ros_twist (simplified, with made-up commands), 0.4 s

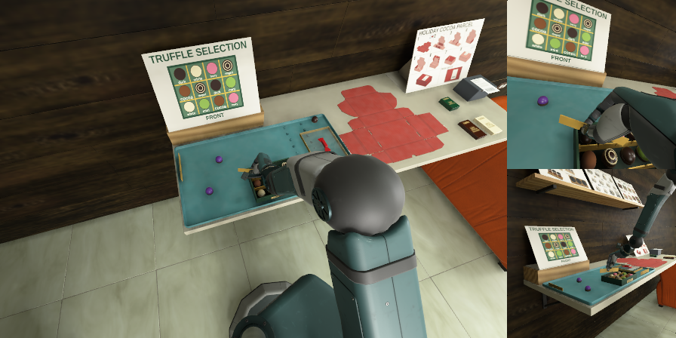R 228 591 88, -25 38 -89, 74 67 8, 0, tips 15 40 123, 17 52 125, 7 45 64. Base. Head 55 58. Camera -21 230 797, 30 43 -85, 82 -57 0

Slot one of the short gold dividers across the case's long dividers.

twist: {linear: {x: 0.001, y: -0.001, z: -0.001}, angular: {x: 0.00, y: 0.00, z: 0.00}}
gripper: {position: 0.000}
thumb: {thumb_x: 0.000, thumb_y: 0.000, thumb_z: 0.000}
index: {index_x: 0.000, index_y: 0.000, index_z: 0.000}
middle: {middle_x: 0.000, middle_y: 0.000, middle_z: 0.000}
cmd_vel: {linear: {x: 0.000, y: 0.000}, angular: {z: -0.594}}
head: {pan: 0.00, tilt: 0.00}
